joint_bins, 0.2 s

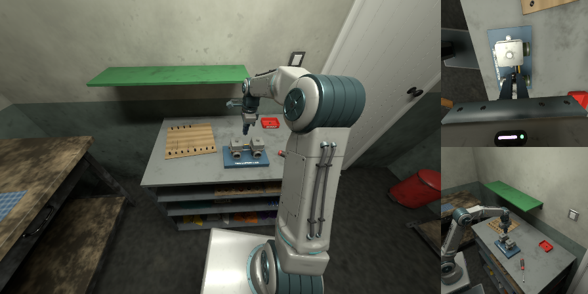R joints -3 26 12 89 -5 65 95, 581 114 198, 0 2 -100, 98 18 0, 7. Torso joints 509. Camera 3 160 672, 69 9 -72, 13 -99 0

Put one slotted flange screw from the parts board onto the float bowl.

135 130 125 139 129 116 118 0 128
